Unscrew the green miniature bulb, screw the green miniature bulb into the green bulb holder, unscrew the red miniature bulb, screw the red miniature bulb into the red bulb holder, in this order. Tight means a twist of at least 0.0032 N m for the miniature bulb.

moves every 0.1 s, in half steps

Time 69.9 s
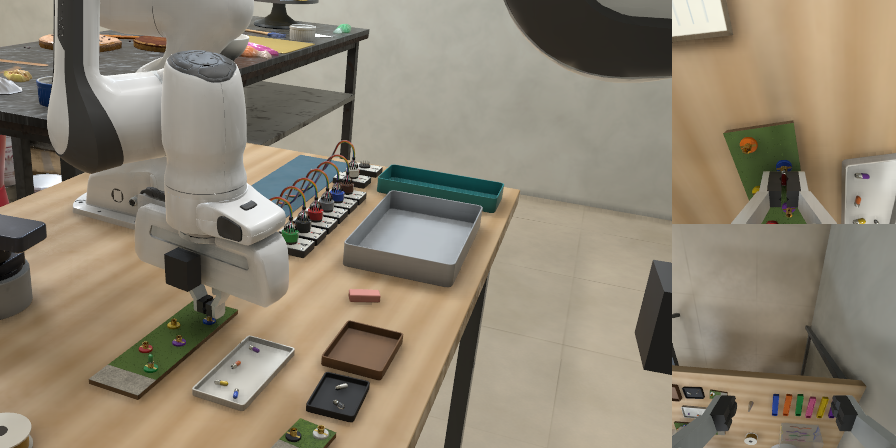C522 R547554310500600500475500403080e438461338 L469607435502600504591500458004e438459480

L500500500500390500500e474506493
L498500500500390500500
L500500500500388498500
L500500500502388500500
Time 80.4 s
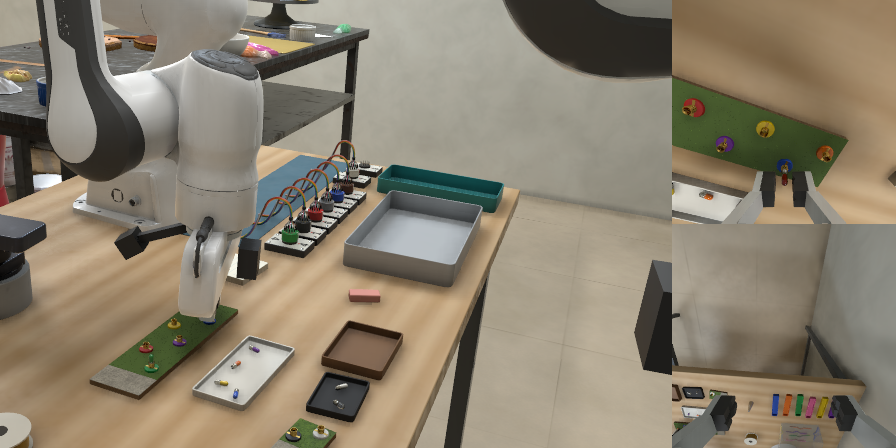C522 R547554310500600500475500403080e438461339 L469607435495600501513500599014e428462478

L500500500500612500500e510496502
L500500500500612500500
L500500500500610500500
L500500500500610500500
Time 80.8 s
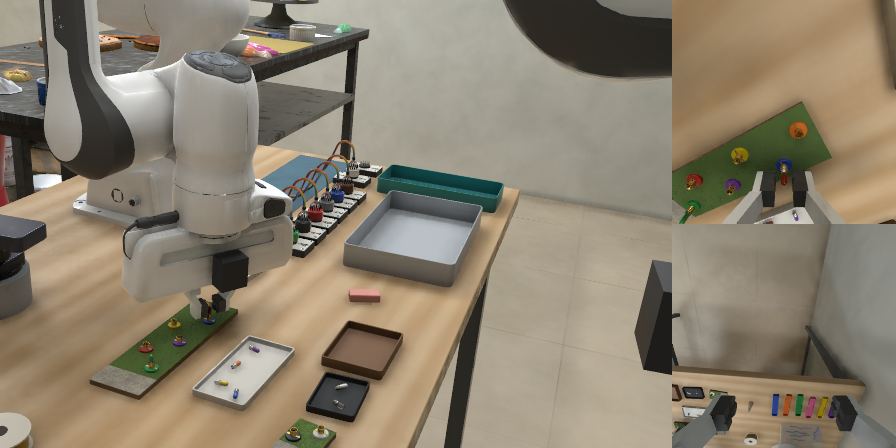C522 R547554310500600500475500403080e438461339 L469607435497600505585500553014e432461478

L500500500498612500500e516496504
L500500500498612500500
L500500500500610500500
L500500500500610500500
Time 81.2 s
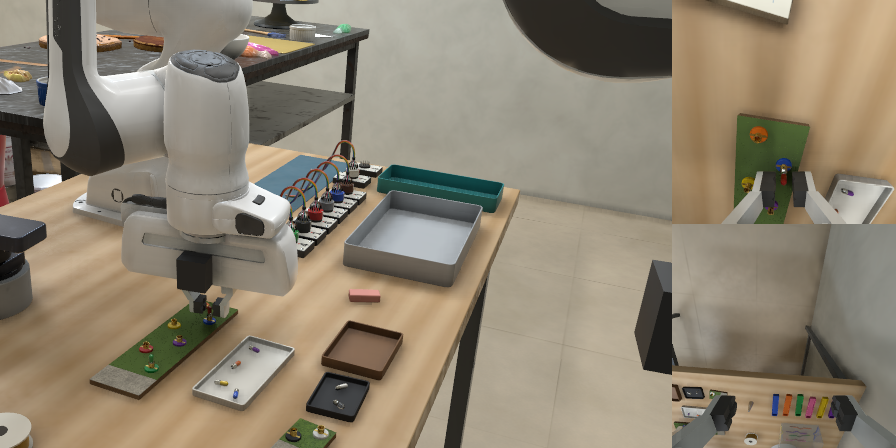C522 R547554310500600500475500403080e438461339 L469607435501600505598500479014e436460479

L500500500500612500500
L500500502500612500500
L500500500498610500500e524496506
L500500498498610500500
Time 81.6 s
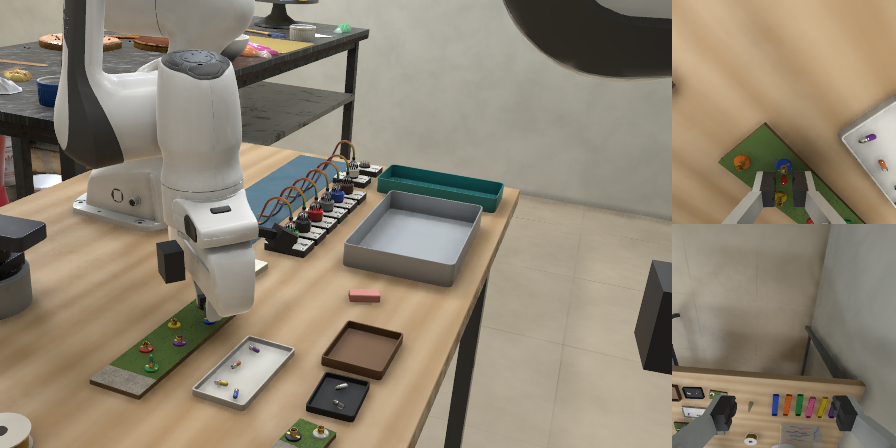C522 R547554310500600500475500403080e438461339 L469607435505600502536500407014e442459481

L500500500500612500500
L502500502500612500500
L500498500500610502500
L500500500500610502500
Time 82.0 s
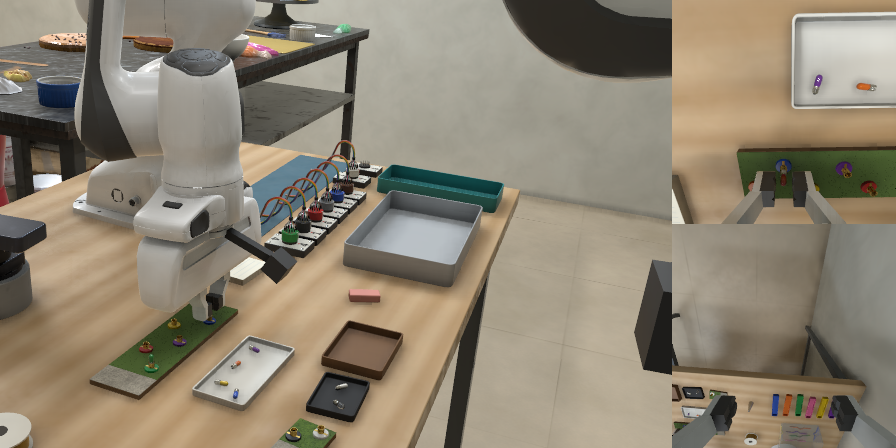C522 R547554310500600500475500403080e438461339 L469607435505600498451500413014e449458483

L500500500500612500500
L500502502500612500500e536502511
L500500500500602502500e536502513
L502500500500562502500
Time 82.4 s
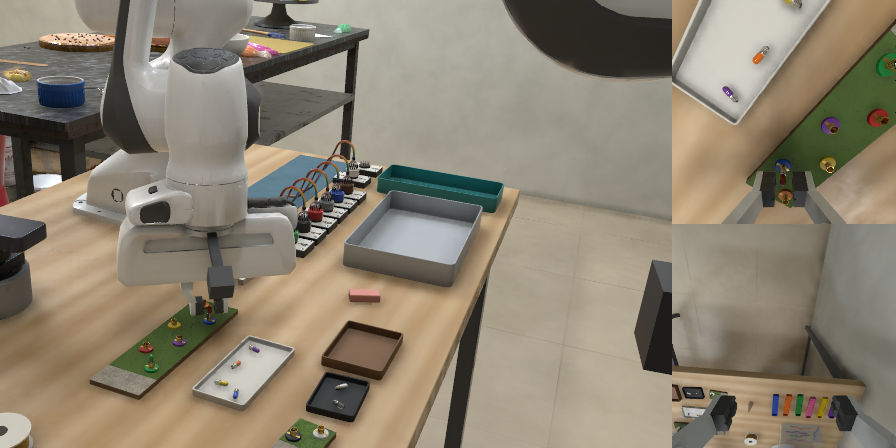C522 R547554310500600500475500403080e438461339 L468607435501600495402500479014e457459485

hold
L500502502
hold
L500500500500500500495
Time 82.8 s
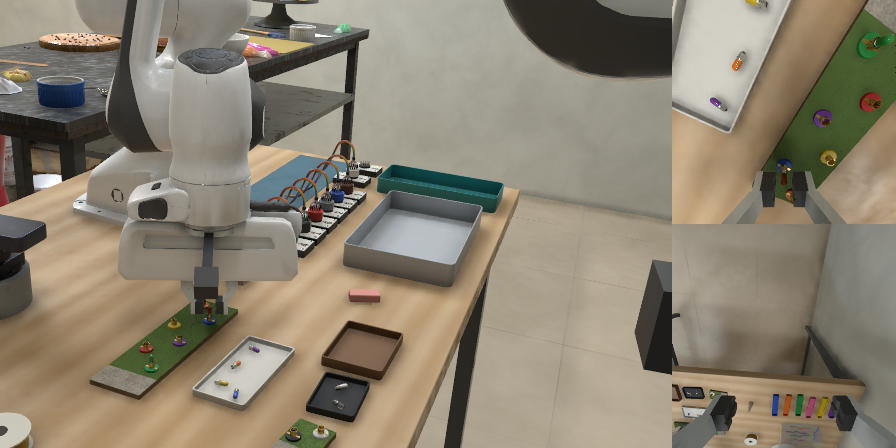C522 R547554310500600500475500403080e438461339 L469607435501600495401500488014e458459486

hold
L500500500500500500495
L500500500500498500496
L500500500500498500497
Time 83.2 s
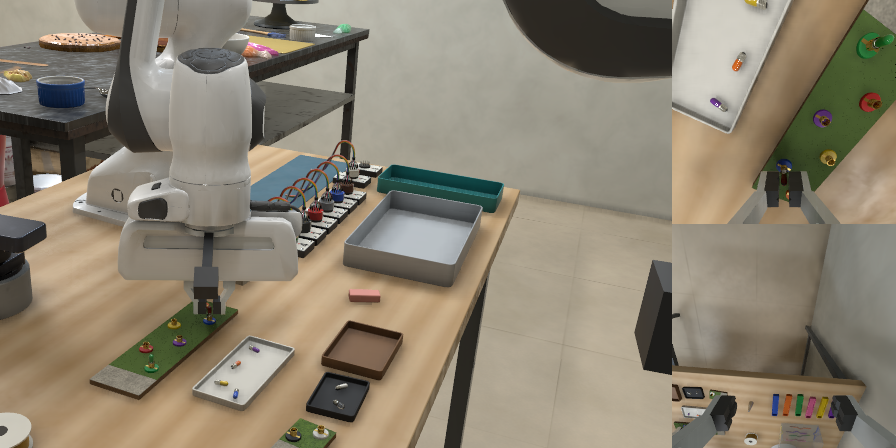C522 R547554310500600500475500403080e438461339 L469607435501600495401500488005e458459486

hold
L500500500500492500500
L500500500500452500497
L500500500500408500500
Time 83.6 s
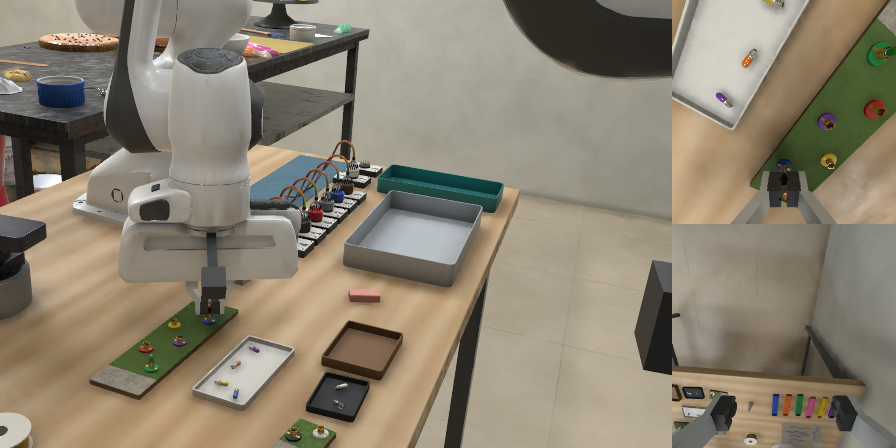C522 R547554310500600500475500403080e438461339 L469607435501600495402500480004e456459485

L500500500500390500500
L500500500500386500504
L500500500500388500500
L500500500500388500500e460502487
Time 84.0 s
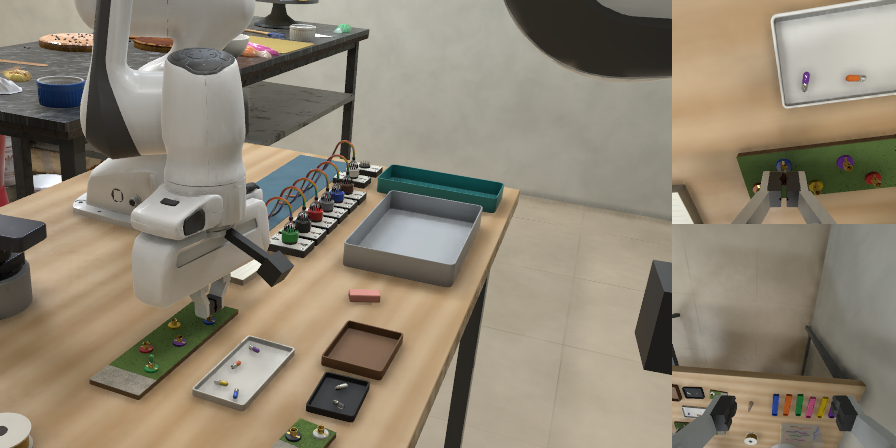C522 R547554310500600500475500403080e438461338 L469607435504600497450499413004e449458483

L500500500502388500500e458502487
L500500500502388500500e460504489
L500500500500388498500
L500500500500390498500
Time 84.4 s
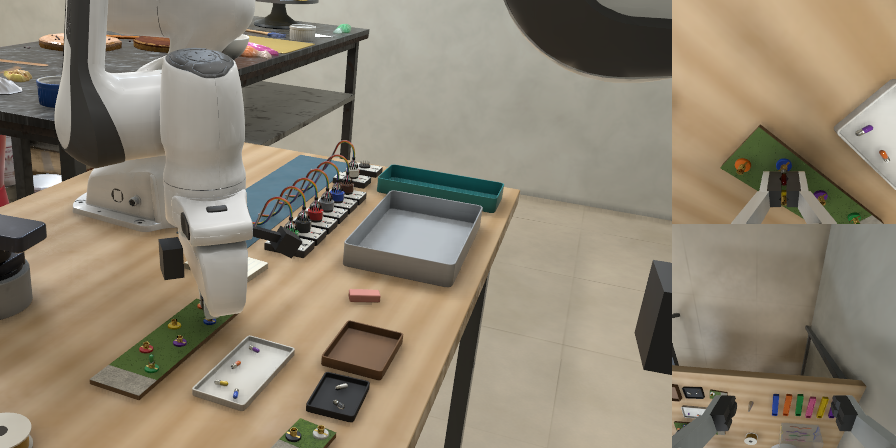C522 R547554310500600500475500403080e438461338 L469607435504600502546500411004e441459481

L500500500502390500500
L500500500500388500500
L498500500500388500500
L498502502500390500500e472506493
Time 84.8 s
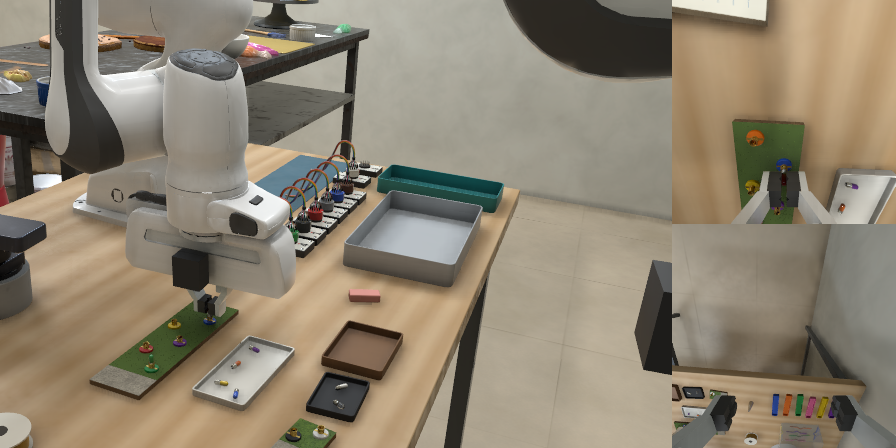C522 R547554310500600500475500403080e438461338 L469607435501600504598500478004e436460480

L500500500502390500500e470506493
L500500500502388500500e476506494
L500502500500388500500e480506496
L500500500500388500500e482506496
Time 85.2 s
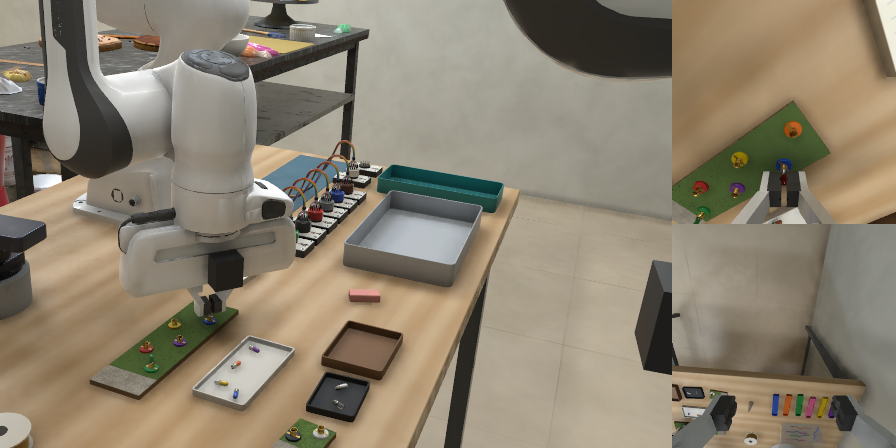C522 R547554310500600500475500403080e438461338 L469607435497600503579500561004e431461478

L500500500500388500500e482506496
L500500500500390500500e482506496
L498500500500390500500e482506496
L498500500500388500500e480506496
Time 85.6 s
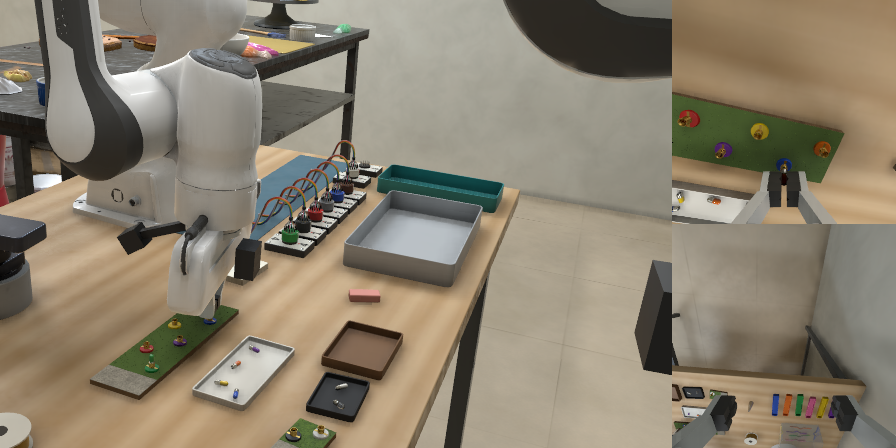C522 R547554310500600500475500403080e438461339 L469606435496600500503500600004e426462478

L500500500500388500500e480506496
L500500500500388502500e480506496
L500500500500390502500
L500500500500398500500
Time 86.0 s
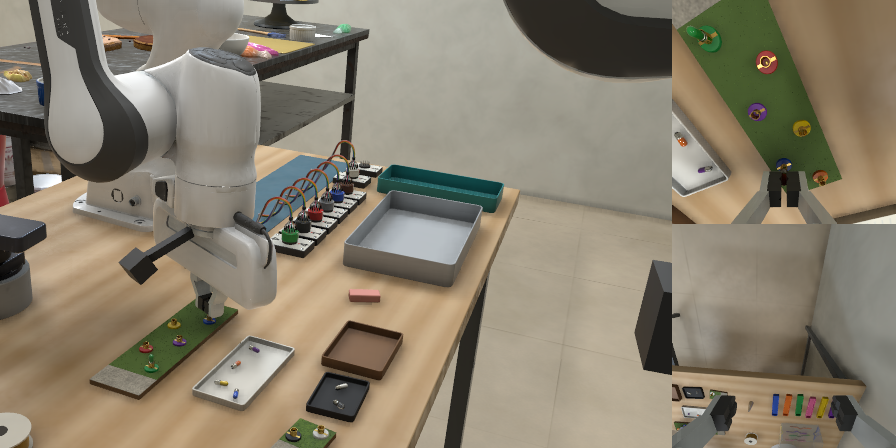C522 R547554310500600500475500403080e438461338 L469606435497600496425500566004e422463477

L500500500500438500500
L500500500500480500500
hold
hold
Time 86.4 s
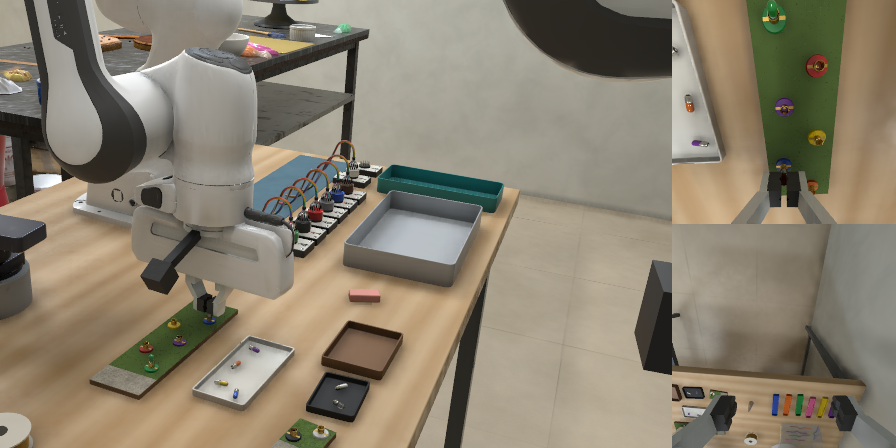C522 R547554310500600500475500403080e438461339 L469606435498600496410500543004e421463477

L500494500
L500490500
hold
hold
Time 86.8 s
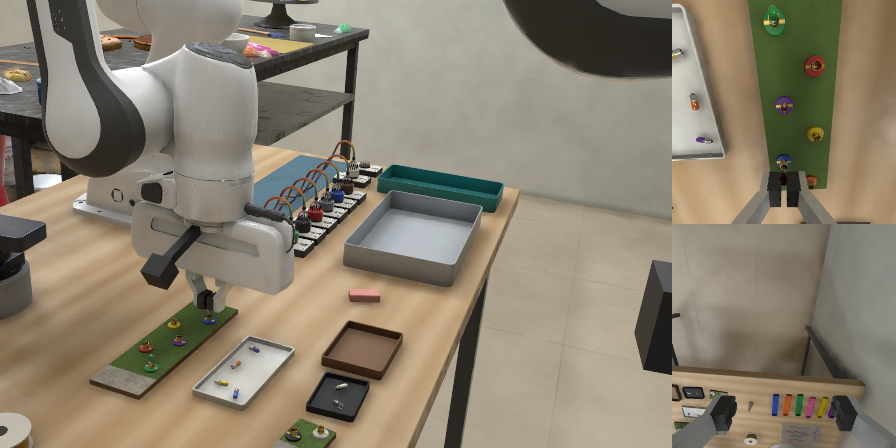C522 R547554310500600500475500403080e438461339 L469605435498600496410500543004e421462479

hold
L484492480500504500500
L469486459500510500500e480500510
L453490445500514500500
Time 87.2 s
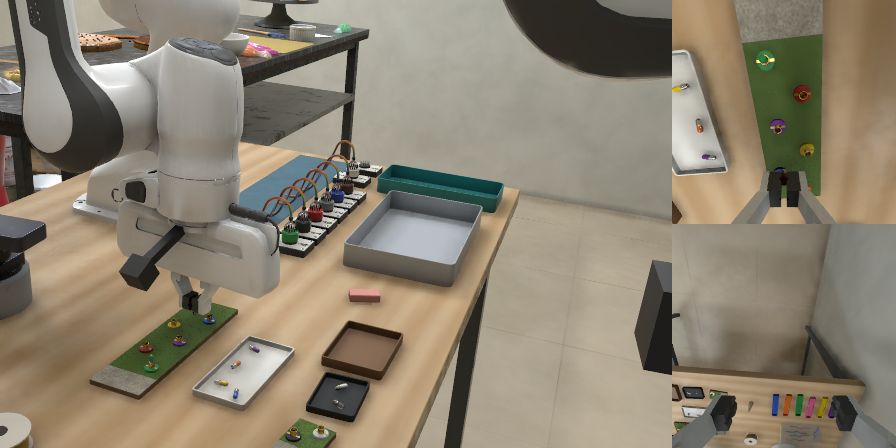C522 R547554310500600500475500403080e438461339 L465604431497600496411500546004e419462480

L447500439500516500500
L451506443500516500500
L461510455500512500500
L479506474498506500500
